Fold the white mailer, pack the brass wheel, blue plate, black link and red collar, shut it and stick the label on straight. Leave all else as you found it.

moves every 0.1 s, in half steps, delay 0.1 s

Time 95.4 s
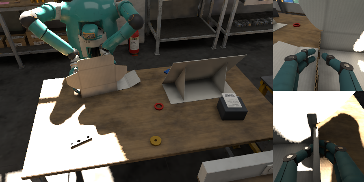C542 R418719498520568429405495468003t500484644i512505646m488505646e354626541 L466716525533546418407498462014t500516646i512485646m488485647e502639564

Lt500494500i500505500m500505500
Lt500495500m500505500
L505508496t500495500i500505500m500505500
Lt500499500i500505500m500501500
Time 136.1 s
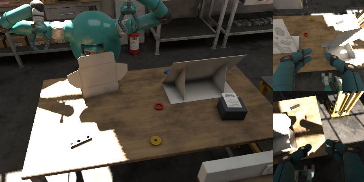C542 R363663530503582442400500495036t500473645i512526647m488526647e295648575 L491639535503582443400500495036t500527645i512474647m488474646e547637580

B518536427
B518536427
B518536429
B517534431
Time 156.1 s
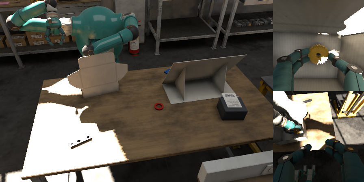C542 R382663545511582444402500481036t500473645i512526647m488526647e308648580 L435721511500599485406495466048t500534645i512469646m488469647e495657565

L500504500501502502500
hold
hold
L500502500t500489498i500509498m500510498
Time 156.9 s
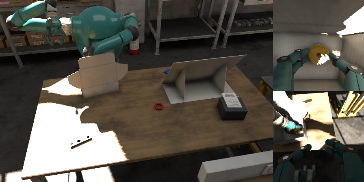C542 R382663545511582444402500481036t500473645i512526647m488526647e308648580 L435722511500599485406495466051t500536645i512468647m488469646e495658564

L500500500t500504500i500495500m500495501
L501476502t500511500i500488500m500484500
L501446506t500509500m500482500
L500420509i500492500m500489500e499448512
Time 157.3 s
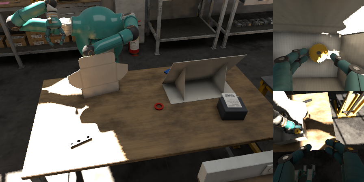C542 R382663545511582444402500481036t500473645i512526647m488526647e308648580 L435719511500599485406495466066t500543645i512460647m488460647e495657565

L501410513m500497500e500446513
L504404514
L515410517500498500500m500502500
L546440532502494499500
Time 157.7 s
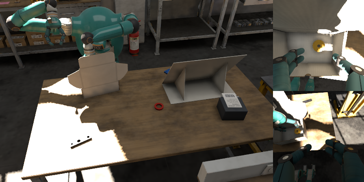C542 R382663545511582444402500481036t500473645i512526647m488526647e308648580 L436700514499599485406494466076t500547645i512455647m488453647e496647567

L579474547504492498500
L600498553504492500500
L605508555505492502500
L604512557505492502500
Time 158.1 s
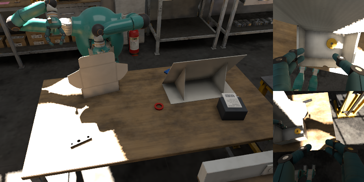C542 R382663545511582444402500481036t500473645i512526647m488526647e308648580 L453695524500599487408495461075t500547645i512455647m488454647e512641573

L601512556506490499500e593498554
L603510556506490499500
L603510556506490499500
L604512553504492500500
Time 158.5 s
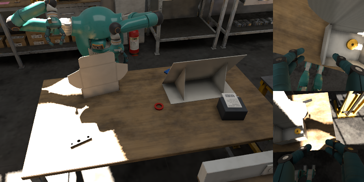C542 R382663545511582444402500481036t500473645i512526647m488526647e308648580 L476697536501600490411496455075t500547645i512455647m488454647e533642584

L606510548504492500500
L609510540506490499500e564508576
L612510532506490499500
L615510524504492500500
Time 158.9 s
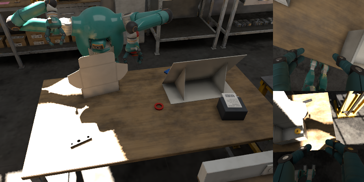C542 R382663545511582443402500481036t500473645i512526647m488526647e308648581 L499699545501600493414498448075t500547645i512455647m488454647e550644600

L616512517504492500500
L617510514504490500500
L614510513504490500500
L614510513504490498500
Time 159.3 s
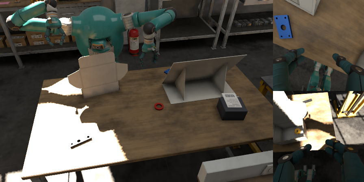C542 R382663545511582444402500481036t500473645i512526647m488526647e308648581 L524701549501600497418499443075t500547645i512455647m488454647e559648615

L617510514504492498500
L614510513504492500500e510502535
L610510513504492500500
L588506510504492498500
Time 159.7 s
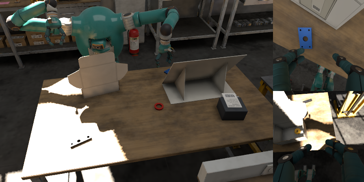C542 R382663545511582444402500481036t500473645i512526647m488526647e308648581 L549704551500600500422500438075t500547645i512455647m488454647e563650624

L563506508
L532504503
hold
hold
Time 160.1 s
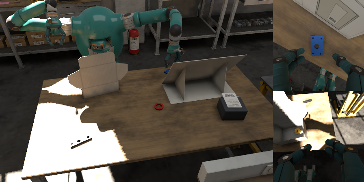C542 R382663545511582444402500481036t500473645i512526647m488526647e308648580 L561705552501600501424502435075t500547645i512455647m488454647e564651627

hold
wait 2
L499500498
hold
hold
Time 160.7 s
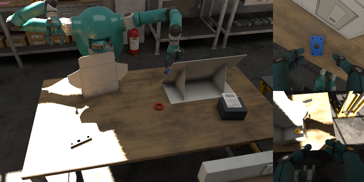C542 R382663545511582444402500481036t500473645i512526647m488526647e308648580 L561705552501600501424502436075t500547645i512455647m488454647e564651626

hold
L503520501
L504542503
L507560506
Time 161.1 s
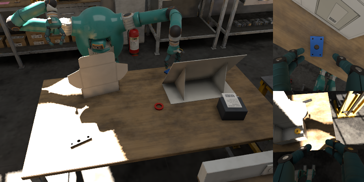C542 R382663545511582444402500481036t500473645i512526647m488526647e308648580 L561707552501600501424502436075t500547645i512455647m488454647e564651626

L507564506
L506560504
L504548503
L503536501
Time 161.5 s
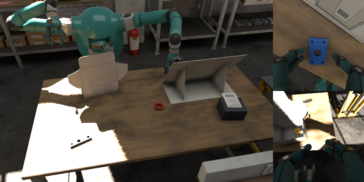C542 R382663545511582444402500481036t500473645i512526647m488526647e308648580 L562720553501600501424502436075t500547645i512455647m488454647e565654627

L500526500
L500514500
L501508502t500501501
hold
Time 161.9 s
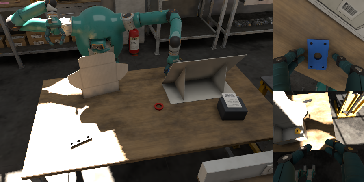C542 R382663545511582443402500481036t500473645i512526647m488526647e308648580 L562724553501600500424501436074t500546645i512455646m488454647e565655627

hold
L500504500t500495500i500505500m500505500
L500502500
Li500505500m500505500
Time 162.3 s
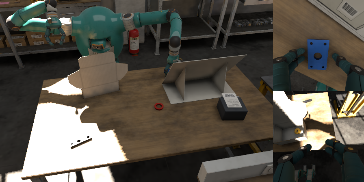C542 R382663545511582444402500481036t500473645i512526647m488526647e308648580 L562724553501600500424501436072t500545645i512456646m488456647e565655627

Lt500495500i500505500m500505500
Lt500495500i500505500m500505500
Lt500495500i500505500m500505500
Lt500495500i500505500m500505500
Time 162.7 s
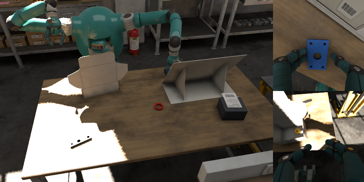C542 R382663545511582444402500481036t500473645i512526647m488526647e308648580 L562724553501600500424501436062t500541645i512462646m488462647e565655627

Lt500495500i500505500m500505500
Lt500495500i500505500m500505500
Lt500495500i500505500m500505500
Lt500495500i500505500m500505500
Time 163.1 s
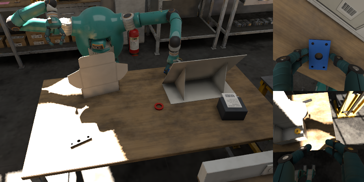C542 R382663545511582444402500481036t500473645i512526647m488526647e308648580 L562724553501600500424501436054t500538645i512467647m488467647e565655627

Lt500495500i500505500m500505500
Lt500497500i500502500m500502500
Lt500491499i500506499m500506499
Lt500485497i500510497m500510497
Lt500483496i500511497m500511497
L501498502t500483496i500512497m500512497
L502478504t500483497
L501452502
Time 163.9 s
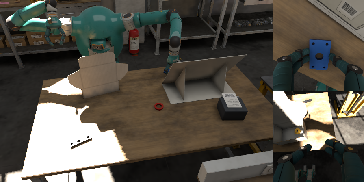C542 R382663545511582444402500481036t500473645i512526647m488526647e308648580 L562724553501600501424502436049t500536645i512470646m488470646e565655627

L493428499
L481418498
L451432494499504498500e493478494
L418456494499508498500
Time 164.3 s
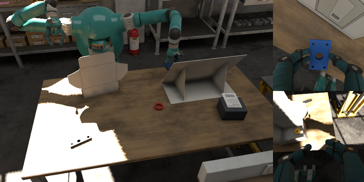C542 R382663545511582444402500481036t500473645i512526647m488526647e308648580 L560709553502600501424502436049t500536645i512470646m488470646e565652628

L400472494499508498500
L395478494498508496500
L395480492498510496500
L395480492499510498500
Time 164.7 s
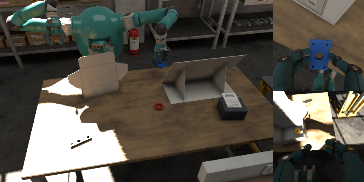C542 R382663545511582444402500481036t500473645i512526647m488526647e308648580 L538703552504600499420503441049t500536645i512470646m488470646e563649624

L395480494499510498500e477482451
L395480492499508498500e473480446
L396482489499508498500e468482440
L396484485499510498500e461482434
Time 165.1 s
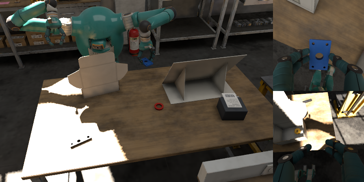C542 R382663545511582444402500481036t500473645i512526647m488526647e308648580 L515698551506600498416504446049t500536645i512470646m488470646e558646613

L397488477498510496500e452480430
L397494469496510497500
L400500461497510499500
L404502454499508498500
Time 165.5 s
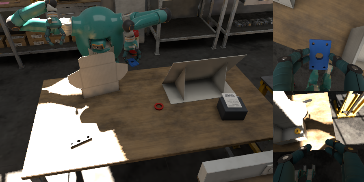C542 R382663545511582444402500481036t500473645i512526647m488526647e308648580 L493696545508600496412505453049t500536645i512470646m488470646e547642598

L405504452498508496500
L405506452496510497500e419494436
L407506451497510499500
L407504451496510497500
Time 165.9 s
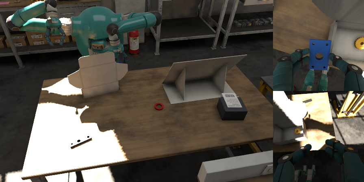C542 R382663545511582444402500481036t500473645i512526647m488526647e308648580 L472698535510599494409507459049t500536645i512470646m488470646e531642582

L407506451496510497500
L409504452496508497500
L425504462497506499500
L445504473497506499500
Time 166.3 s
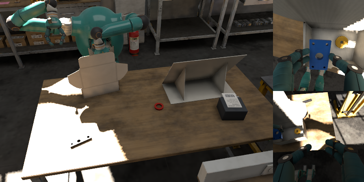C542 R382663545511582444402500481036t500473645i512526647m488526647e308648580 L452699525512599492407508464049t500536645i512470646m488470646e510643572

L471502485
hold
hold
hold
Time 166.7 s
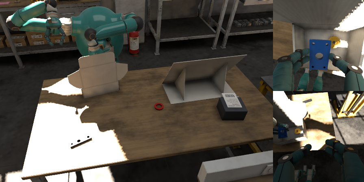C542 R382663545511582444402500481036t500473645i512526647m488526647e308648580 L447699523512599491406509466049t500536645i512470646m488470646e502644569

hold
hold
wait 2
L505524497
L509550496
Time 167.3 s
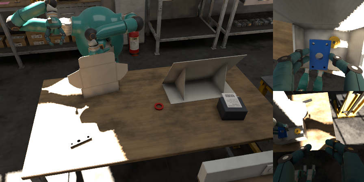C542 R382663545511582444402500481036t500473645i512526647m488526647e308648580 L447700523512599491406508466049t500536645i512470646m488470646e502644569

L511568495e510528493
L511572495e510530493
L509566496e505530491
L508554494
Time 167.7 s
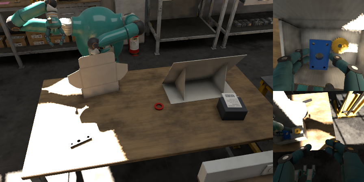C542 R382663545511582444402500481036t500473645i512526647m488526647e308648580 L449714522512599491406508466049t500536645i512470646m488470646e504650568

L505542497
L504532498
L502516499
hold
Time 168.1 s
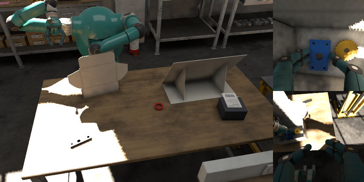C542 R382663545511582444402500481036t500473645i512526647m488526647e308648580 L450722521512599491406508466048t500535645i512470646m488470646e505654567

hold
hold
R500472500 L500502500t500492499i500506499m500506499
R499442498 Lt500501500i500501500m500501500
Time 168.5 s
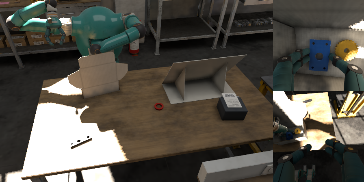C542 R382662545511582444402500481036t500473645i512526647m488526647e308648580 L450722521511599491406508466049t500535645i512470646m488470646e506655567

R499414498e532470474 L500500500t500502500i500499500m500499500
R499402498e534452484 Lt500503500i500498500m500498500
R499414498e528454494 Lt500504500i500496500m500496500
R499438498e520464500 L500496500t500506500i500492500m500493500
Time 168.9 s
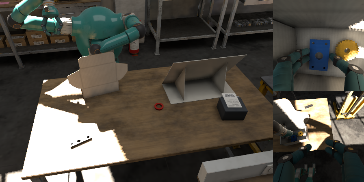C542 R382644545511582444402500481036t500473645i512526647m488526647e314642575 L450722521512599491406508466053t500538645i512468647m488468646e506655567

R497468499 L499472503t500504500
L495444503t500502500
R500500500 L491422504t500499500
L490410507
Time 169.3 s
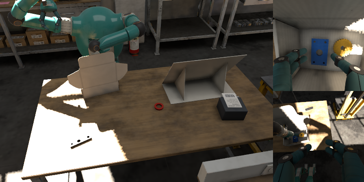C542 R381638545511582444402500481036t500473645i512526647m488526647e317637575 L449715521512599491406508466063t500542645i512461647m488462646e505652567

L493404508
L500406513499500498500
L524412528493502499500
L550418545488504499500e562444544
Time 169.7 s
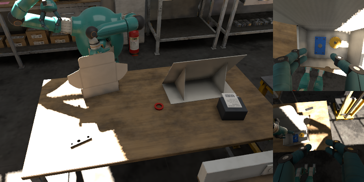C542 R381638544511582443402500481036t500473645i512526647m488526647e317637575 L449694524512599490406508466063t500541645i512461647m488461646e504642570

L567424555484506499500
L574430558483506497500
L576434559483506497500
L574432558484506499500
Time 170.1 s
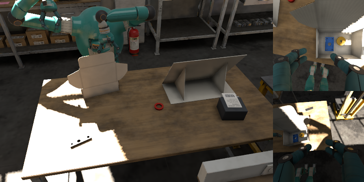C542 R381638545511582443402500481036t500473645i512526647m488526647e317637575 L464678535513596477405505470063t500541645i512461647m488461646e520632581

L574432558484506499500
L574432560483506497500
L574434560483506497500
L576434559485506496500e563494588
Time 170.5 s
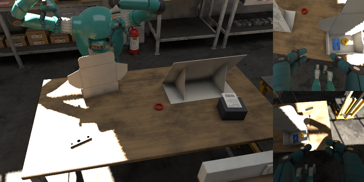C542 R381638545511582443402500481036t500473645i512526647m488526647e317637575 L480663547512592463404502474063t500541645i512461647m488461646e537628597

L575432558486506498500
L574432558484506499500
L573434557483506497500
L569438554485506496500
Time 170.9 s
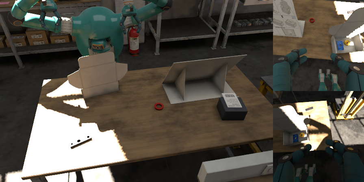C542 R381638545511582443402500481036t500473645i512526647m488526647e317637575 L496648560511587451402500478063t500541645i512461647m488461646e550628615

L556450545488504497500
L539466531491502500500
L520482515496502500500
L506494504
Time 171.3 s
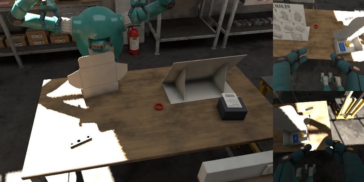C542 R381638545511582443402500481036t500473645i512526647m488526647e317637575 L507639568510582444402499481063t500541645i512461647m488461646e557632628

hold
hold
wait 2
R500498500
hold
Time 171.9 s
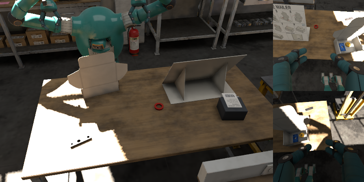C542 R381638545511582443402500481036t500473645i512526647m488526647e317637575 L508638568510582443402500482063t500541645i512461647m488461646e557632629

hold
hold
B502499503
B509495513
B518490528
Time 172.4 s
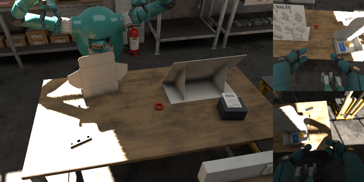C542 R382638544511582443402500481036t500473645i512526647m488526647e317637575 L508638568511582443402500481063t500541645i512461647m488461646e557632629

B527485543
B535481555
B541477564
B545476570
